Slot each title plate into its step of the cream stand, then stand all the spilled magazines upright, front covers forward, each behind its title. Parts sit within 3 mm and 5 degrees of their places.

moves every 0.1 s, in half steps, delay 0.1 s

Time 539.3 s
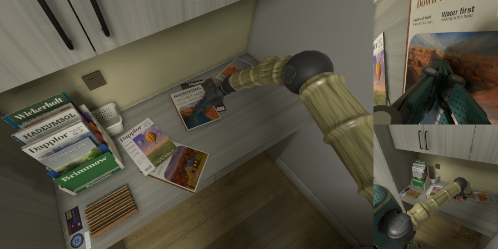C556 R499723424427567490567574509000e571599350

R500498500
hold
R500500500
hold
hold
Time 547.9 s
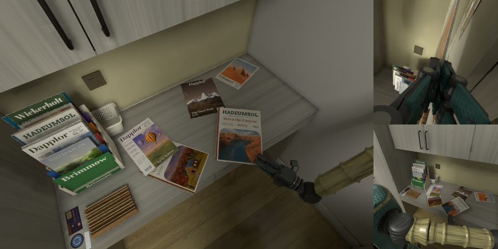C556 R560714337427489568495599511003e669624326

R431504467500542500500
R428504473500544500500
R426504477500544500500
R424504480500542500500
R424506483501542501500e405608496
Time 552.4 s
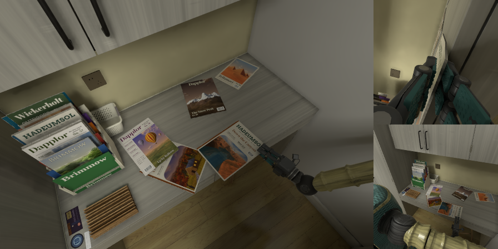C556 R575727358435500576500600500005e688634306

R499498499
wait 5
R497496500
hold
hold
hold
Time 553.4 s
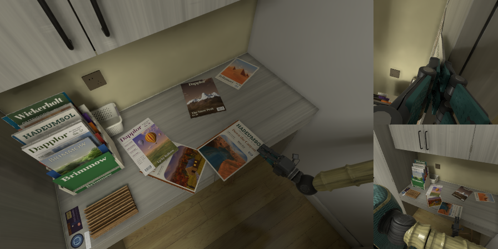C556 R575727358435501576501600500003e688633306

R497482511507496496500
R493464527511488489500
R491444542517482483500
R490428552524478479500
R486418559527476476500
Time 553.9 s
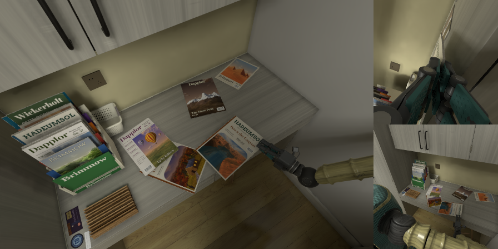C556 R574720364429501570509599508003e691628305

R482414561528474475500
R475414554531474477500
R466416545533472479500e506478497
R460420537534472480500e501484501
R459422533535474482500e496488507
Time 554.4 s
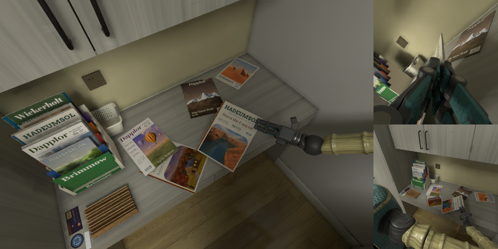C556 R567698378413504549526588539003e695617302

R458424523538474484500
R458430511537472486500
R459434504537472489500
R458434500538472490500
R455428497538472493500
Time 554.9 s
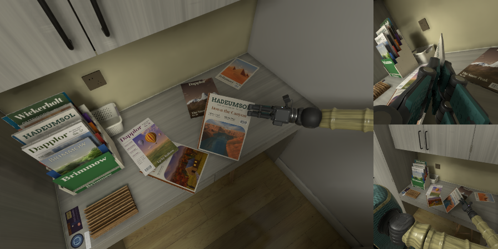C556 R556678384404507526525563573003e693613305

R455418500540472494500
R455406506537474497500
R452400511534474500500
R442402513527474504500
R428412513516474507500e449488551
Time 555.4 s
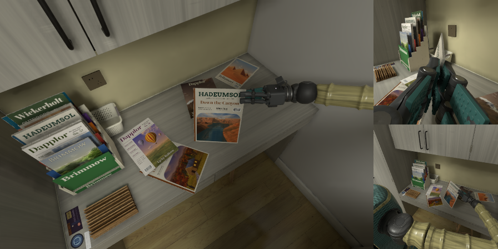C556 R544655385400508503505532595003e687607312

R409432511500472511500e424498568
R393448511489472514500e404506579
R383462510479474516500
R381468508476476516500
R383464507483478514500
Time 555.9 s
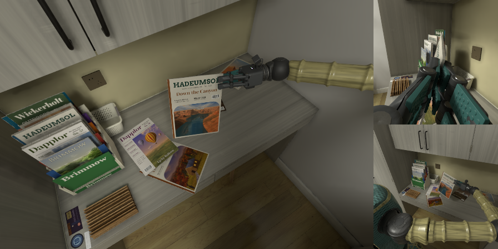C556 R519638388403498476477533592003e665606330

R384464506492480511500
R385460507500484508500
R387454508507486507500e393498540
R388450507514490506500e395496534
R388450507518492507500
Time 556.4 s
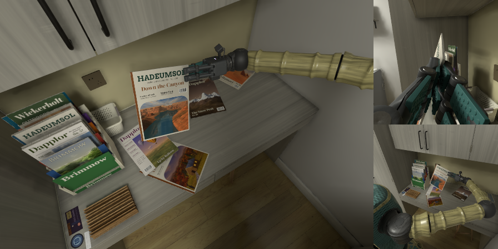C556 R487628391410488458456534583003e633606346

R390448508523494506500
R393446508527496504500
R405452507527496504500
R421460506524498504500
R443470506517500503500
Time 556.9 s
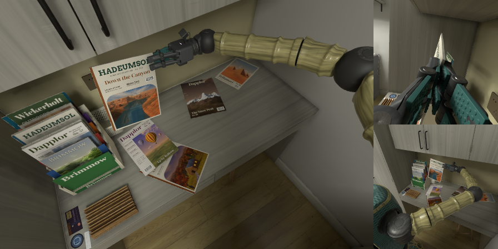C556 R458615393414496449449513585003e603599352

R463480503511500503500
R484490501
hold
R501498501
hold
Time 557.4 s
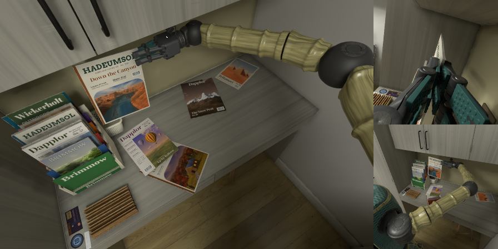C556 R449610394414500449449504586003e594596352

R497498497
R482498490500498503500e486508500
R467498482500496503500e470512501
R458498477e473510499
R456498473
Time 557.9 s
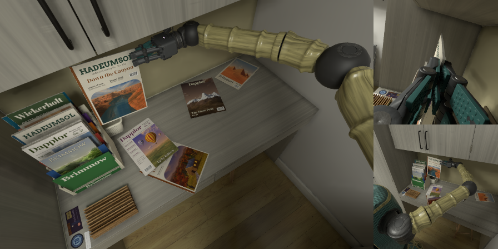C556 R444610392415499447447503585003e589597352

R459498473
R458498472
R452500472497500503500
R448500467
R441502463497500503500
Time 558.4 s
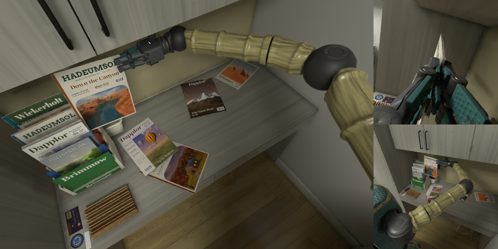C556 R433610385415498447447504585003e583597352

R436500462497500506500
R431502456
R428500456497502503500e453516493
R425498453496502504500
R425498453
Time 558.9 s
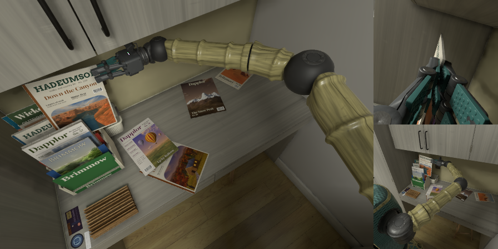C556 R415611375415496447447504585003e570599350

R431498456499500504500
R438498460
R452498469e462510490
R466498477e473508493
R483498489e487506496
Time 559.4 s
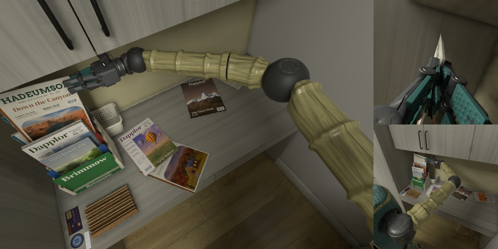C556 R397611364415493447447503585003e556602347

Re496504499
hold
hold
hold
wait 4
R499516504497500503500
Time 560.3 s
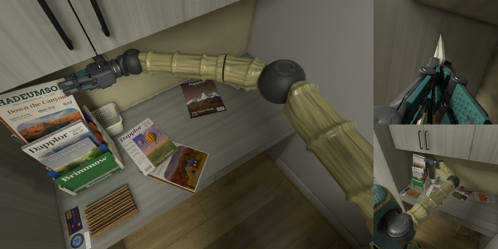C556 R395611362415493447447504585003e554602346

R497532508
R497544506
R499546501
R500542497
R501538499
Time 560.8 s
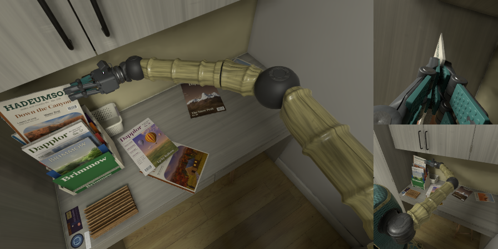C556 R395619364415492447447504585003e552607346

R507526501
R510516504
R510514504e504514501
R507520501e503518500
R503530500500500500500e501520499
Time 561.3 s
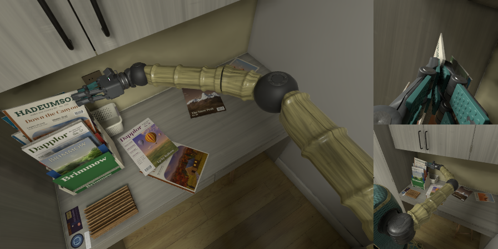C556 R396627364415492448447504585003e553611346

R497536497e496522496
R492538492501500499500e489518494
R484536487503500494500e487510493
R484532487503500494500e483508494
R486528489503500497500e483508494
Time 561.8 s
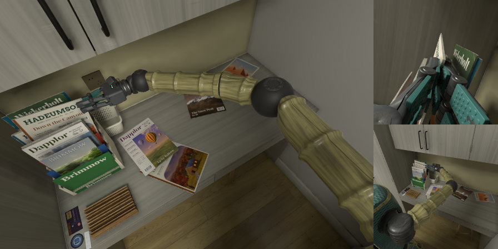C556 R395637363415496447447504585003e551615345

R494514494501500499500e494504497
Re500504500
hold
hold
R499500499
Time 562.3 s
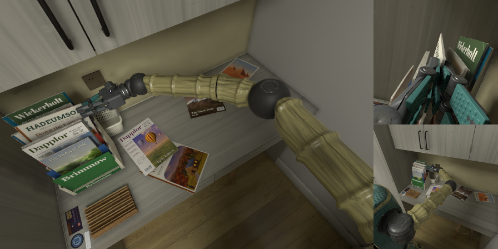C556 R394640362415499447447504585003e550616344

R499504499
R500508500
R500510500
R500508500
R499508499
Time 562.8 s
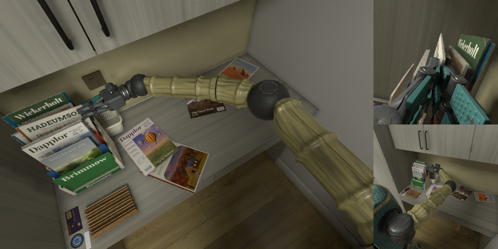C556 R393642362415499447447504585003e549617344

R500508497
R501510499
R500498500
hold
hold
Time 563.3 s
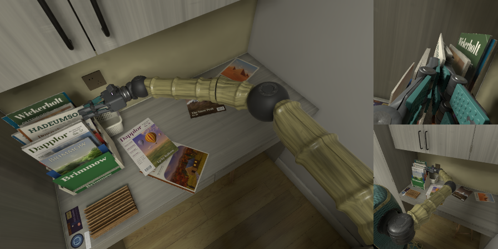C556 R394643362415498447447504585003e549618343

hold
hold
hold
R500500500500500500515
hold
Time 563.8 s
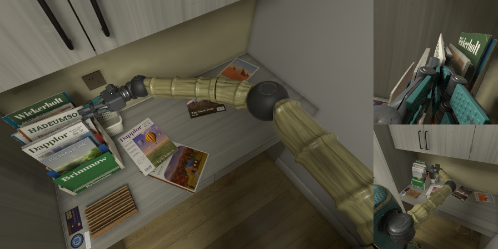C556 R393643362415499447447504585003e549617343

hold
hold
R506500503501500499500
R520500511503500494500
R537498523506500489537
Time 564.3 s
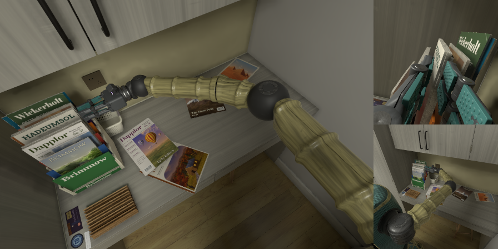C556 R394644362415500447447504585018e549617344

R551500531510500484500
R558500535513500482500
R558502535511500480500
R549500530508500483500
R535500521507498487500
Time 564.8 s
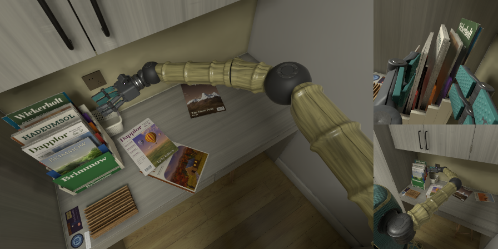C556 R408644371416517449448504586055e559605348

R521500513506498492500
R508500506
R501500501
hold
hold
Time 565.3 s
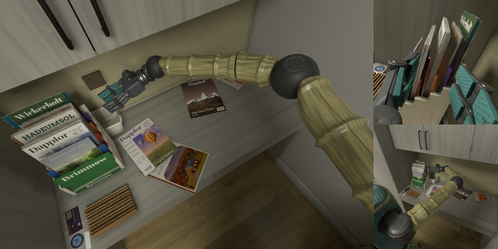C556 R413644374417523448448504585055e562600348

R513512510496506499460e517514506
R531528525490512496460
R551544542483518494460
R562556554479522493460
R571566559476526490500
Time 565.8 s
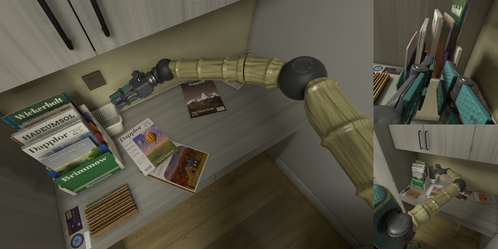C556 R421651381413522455457514589006e569603350

R575568564475530489500
R579570565473530490500e568532506
R581568566472530489500e565530503
R581570566470530487500e558526501
R582564568469530486500e549518501
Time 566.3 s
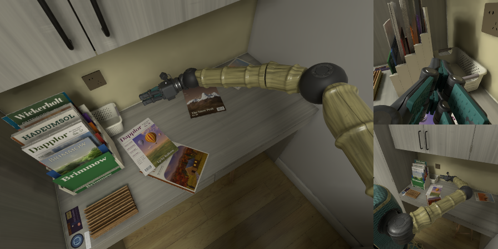C556 R442670399406522475486541590000e587611352

R583564566466530486500
R585562568465530487500
R586562567463530486500
R586558567462528484500
R586552567460528483500
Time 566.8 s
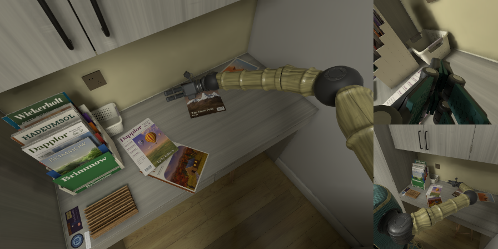C556 R465688418405529493516569571000e599614351

R583548564459528484500
R582546562459528484500e508500500
R583546561459528484500e501500501
R583546561459528484500e492496500
R579544559459526484500e480504500
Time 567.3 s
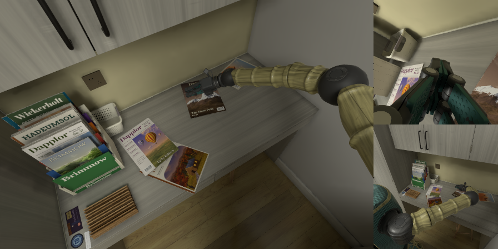C556 R489702436409542503541586532000e602613351

R572544552463524486500
R561544544469520489500
R540546528479514493500
R521548516489508494500
R507544507496504496500
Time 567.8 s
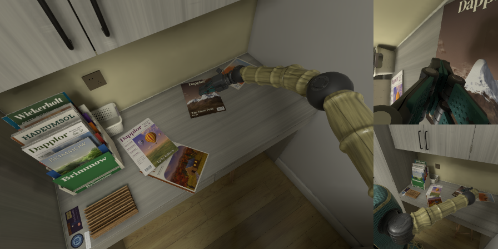C556 R506714448415552505552585498000e595619351

R501536501
R501520499
R499506499
hold
R497498497500500500500
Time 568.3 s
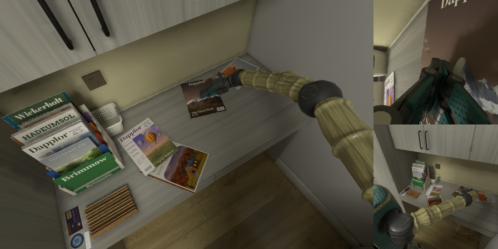C556 R506721448415553505553585497000e591626350

R499498499
hold
R500502500
R499506499
R499508499
